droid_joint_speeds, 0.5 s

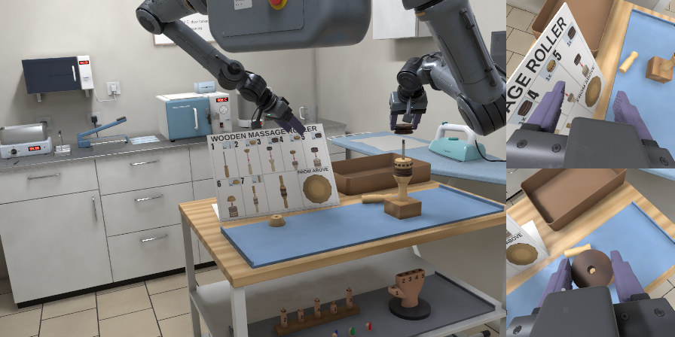R joints 26 17 -43 99 -42 -55 56, 531 32 293, 52 41 -75, 62 -78 0, 54. L joints 42 89 -94 126 7 -26 76, 401 355 276, 68 -18 -71, -26 -97 0, 68. Torso joints 698. Base. Camera -745 -661 536, 66 71 -25, 72 -69 -6

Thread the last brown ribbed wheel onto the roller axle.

[-0.03, 0.05, -0.09, -0.04, 0.18, 0.07, -0.10, 0.53, -0.05, -0.13, -0.01, -0.03, -0.34, -0.12, 0.10, 0.33, 0.000, 0.000, 0.000, 0.000]
